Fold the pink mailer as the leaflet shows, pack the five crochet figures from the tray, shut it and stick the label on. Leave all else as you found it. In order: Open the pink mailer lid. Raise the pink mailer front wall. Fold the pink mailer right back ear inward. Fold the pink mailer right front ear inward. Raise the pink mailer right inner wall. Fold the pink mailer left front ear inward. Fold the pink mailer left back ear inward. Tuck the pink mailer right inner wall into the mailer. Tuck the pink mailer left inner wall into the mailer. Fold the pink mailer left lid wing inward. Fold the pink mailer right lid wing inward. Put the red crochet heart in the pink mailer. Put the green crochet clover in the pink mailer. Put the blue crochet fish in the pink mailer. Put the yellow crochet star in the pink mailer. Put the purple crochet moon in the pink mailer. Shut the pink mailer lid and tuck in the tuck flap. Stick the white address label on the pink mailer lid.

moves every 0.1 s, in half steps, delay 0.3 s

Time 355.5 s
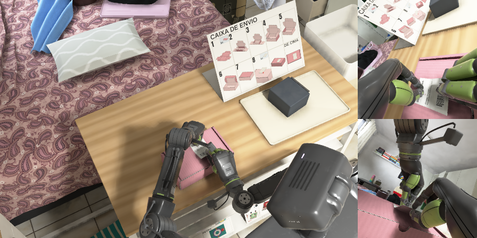C554 R511813437457549575490414550000t515535624i517553625m506545562r490543556l478541551e604810420 L501818450502600506463506407000t515458624i518449625m506455563r490457556l478458551e470786356

R506496489m500501504r500500504l500500503
R513496480m500501504r500500502l500501503
R519494469t500501500m500500502r500500502l500500502
R522488461t499502499m500500502
R524478453t498502499r500500502
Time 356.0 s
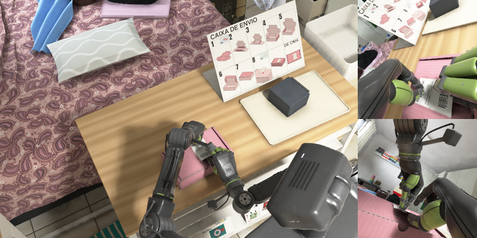C554 R511813437457549576490414550011t516526625i516561625m507544570r490540563l478539557e604810420 L501818450502600506463506407000t515458624i518449625m506455563r490457556l478458551e470786356

R526468447t498503499r500500501
R526458450t498503499e512520471
R522454461e514524463
R518446471e507522465
R514446475t500501500
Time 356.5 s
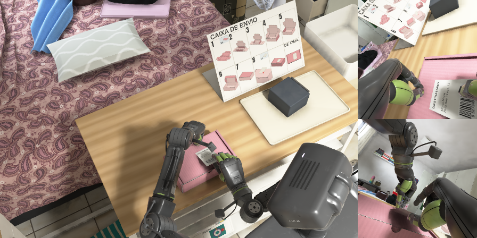C554 R518808426457549575490414550009t515529624i516561625m507544574r490540566l478539559e606812417 L501818451502600506463506407000t516457624i518449625m506455563r490457556l478458551e471786356

R508466486
hold
hold
Rt501500500
hold
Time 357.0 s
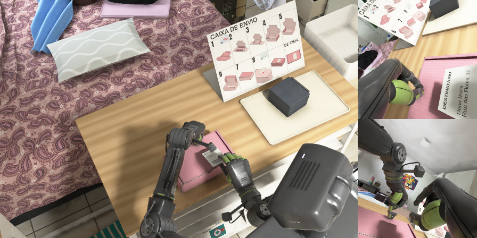C554 R522797420457550575490414551007t514530624i516561625m507544574r490540566l478539559e606817410 L501818451502600506463506407000t516457624i518449625m506455563r490457556l478458551e471786356

hold
R499500502
hold
R499500502
Rt500499501
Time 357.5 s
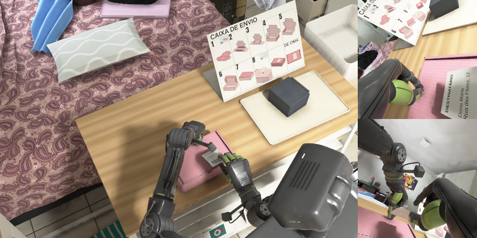C554 R522797420457549575490414550007t515531624i516561625m507544574r490540566l478539559e606816410 L501818451502600506463506407000t516457624i518449625m506455563r490457556l478458551e471786356

hold
hold
hold
hold
L497496498
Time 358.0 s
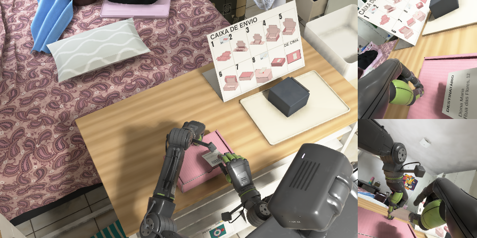C554 R521797420457549576490414550008t515530625i516561625m507544574r490540566l478539559e606816410 L501818451502600506463506407000t516457624i518449625m506455563r490457556l478458551e471786356

R498500503 L498476496497502500500t502478490i503524488
R491502515500498500500t500500499 L498460496496510495500t504475488i504527486
R485504529500496500500 L499458492493520492500
R483506535500496500500 L500468490493526490500t505475488i505526486
R482510537500496500500 L500478490491528488500
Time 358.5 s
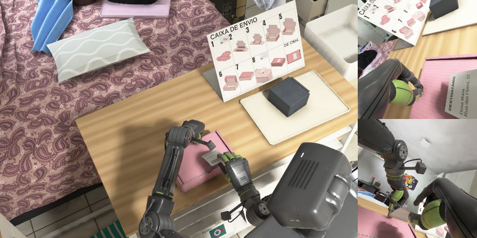C554 R521797421457550575490414551008t515530625i516561625m507544574r490540566l478539559e606816410 L501816450502600505462505407000t514457624i518449625m506455563r490457556l478458551e470785356

R482512534 L499484489491530488500
R485512529 L499486489491530488500
R485514526 L497488490493528487500
R486516525 L499488492491526488500
R491516515 L500490493495518494500
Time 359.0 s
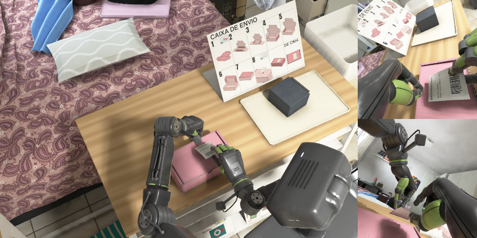C554 R515800430455550574488414550008t515530624i516561625m507544574r490540566l478539559e607814415 L501809448512599495440503420000t512457623i517450625m506455562r490457556l478458551e470780360

R498516506
R500510500
L500498497
R500498497
Rt500500501
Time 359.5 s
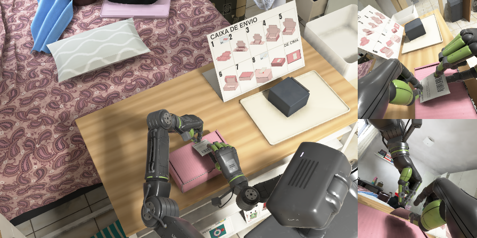C554 R513805435455550574488414550008t515530624i516561625m507544574r490540566l478539559e608813416 L501807446518598488428504430000t512457623i517450625m506455562r490457556l478458551e473776364

hold
hold
R502496497t500501500
R502496494
hold
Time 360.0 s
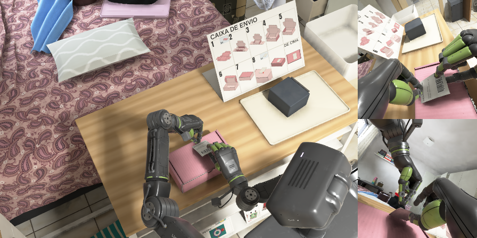C554 R513805435455550574488414550008t515529625i516561625m507544574r490540566l478539559e608813416 L501807446518598488429504430000t512457623i517450625m506455562r490457556l478458551e473775364

hold
hold
hold
R502504497t500500499e501496506 L505506496
R504512495 L511514496
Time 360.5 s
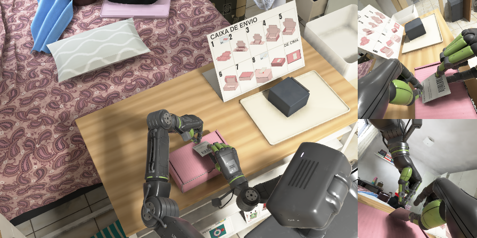C554 R513805435455550574488414550008t515530625i516561625m507544574r490540566l478539559e608813415 L501807446518598488429504430000t512457623i517450625m506455562r490457556l478458551e473775364

R502514494 L514516495
R503514492 L514516495
R503512492498500499500 L512516494
R503512492494500495500 L509516495
R502512494488500493500 L506518495
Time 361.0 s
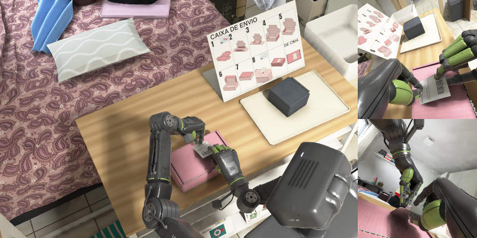C554 R513807434455550574488414550008t515530624i516561625m507544574r490540566l478539559e608813416 L502810446518598488429504430000t512457623i517450625m506455562r490457556l478458551e473777364

R501510496485500493500 L504520495
R501506498491500495500 L502520497
R501500498 L500518497
Rt500500501 L501516496
L502516497
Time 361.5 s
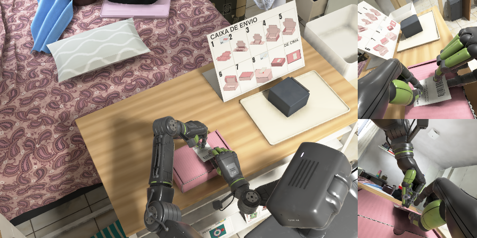C554 R514811433457558569484420557008t515530624i516561625m507544574r490540566l478539559e609814414 L505816445518598488429504430000t512457623i517450625m506455562r490457556l478458551e474781363

L501520498
L501526498t506475488
L501534498
L501540498
hold
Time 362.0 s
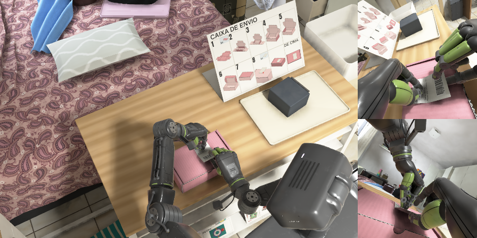C554 R514811433457558569484420557008t515530625i516561625m507544574r490540566l478539559e609814414 L505818445518598489429505430000t512457623i517450625m506455562r490457556l478458551e475782363

Rt500503499 L502540497
L502540497496500499500
hold
Rt500501500
hold
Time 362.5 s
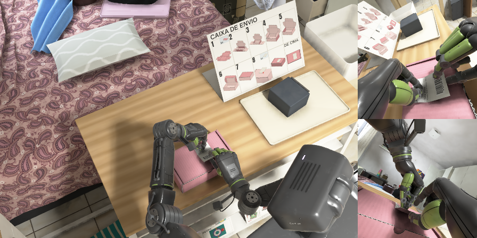C554 R514811432457558569484419557007t515531624i516561625m507544574r490540566l478539559e609814414 L504818445517598490429505430000t513456623i517449625m506455562r490457556l478458551e475782363

hold
hold
R501502506
R500504510
hold
hold
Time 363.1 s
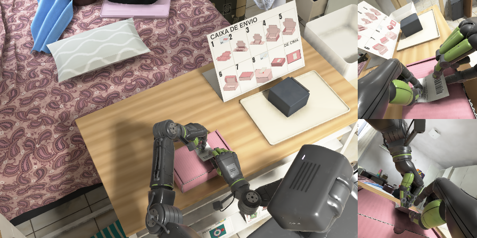C554 R514811432457558569484420557005t515533624i516561625m507544574r490540566l478539559e609814414 L504818445518598490429505430000t513456623i517449625m506455562r490457556l478458551e475782362

hold
R499500504498500499500
R502500501494500498500 L501540498
R504500498491500495500 Le502508497
R504500495489500494500
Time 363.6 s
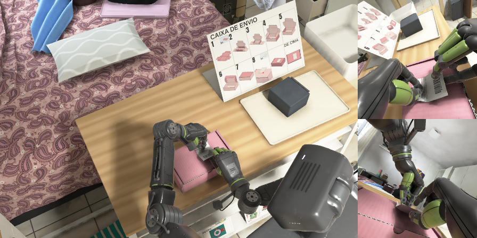C554 R514811433457558569484420557005t515533624i516561625m507544574r490540566l478539559e609814414 L504818445518598490429505430000t512456623i517449625m506455562r490457556l478458551e475782362

R504498495489500494500
R504498495489500494500
R505500496489500494500
R505500496489500494500
R504500498489500494500
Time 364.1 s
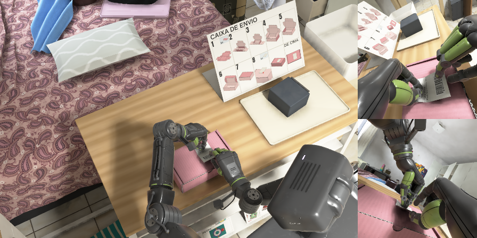C554 R515811431459564565481424563005t515533624i516561625m507544574r490540566l478539559e608814414 L505818445518598490429506430000t513456623i517449625m506455562r490457556l478458551e474781362

hold
R500500503
hold
hold
R523484513498486499500 L501520498
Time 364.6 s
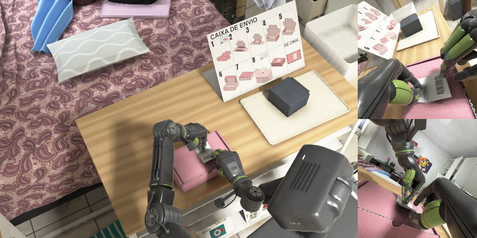C554 R516811429462571559477431569005t515533624i516561625m507544574r490540566l478539559e608815413 L505818445518598490429506430000t512456623i517449625m506455562r490457556l478458551e474781362

R547468524498472499500e588454553 L502500497
R562464538500466500500e617428565 L507484490
R565468543499466502500 L513474483
R566470546499468502500 L517484475
R567474551499468502500 L515502474
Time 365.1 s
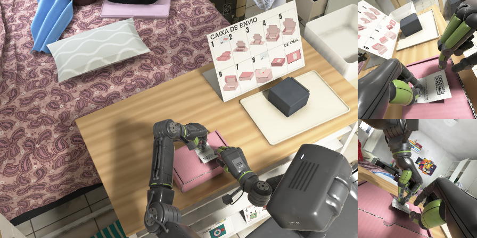C554 R521808431457572555470431566005t515533624i516561625m507544574r490540566l478539559e617810418 L505818445518598488429504430000t512456623i517449625m506455562r490457556l478458551e474781363

R564478557502470501500 L509518482
R565478560502470501500 L502524494
R565478560499468502500 L500526497
R561480555500470500500 L498528496
R537490534498482499500 L498530496
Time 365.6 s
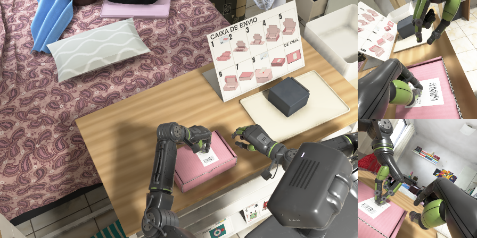C554 R536801443443571541454431556005t515533624i516561625m507544574r490540566l478539559e651780429 L508816441518598488429504430000t511456623i517449625m506455562r490457556l478458551e472784359

R511500511498492499500 L500526497
R498500503 L498510499
L501492496
L508482483
L513480470
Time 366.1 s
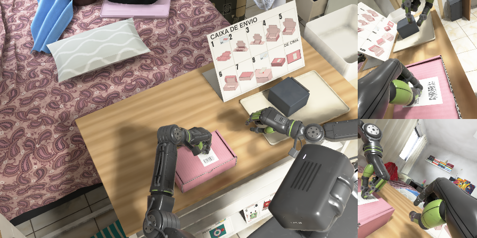C554 R549797454435571527442431543005t515533624i516561625m507544574r490540566l478539559e665756425 L508818440518598489429505430000t511455622i517449625m506455562r490457556l478458551e473785358

L514492465
L513506470
L508518483
L502524494
L501526498
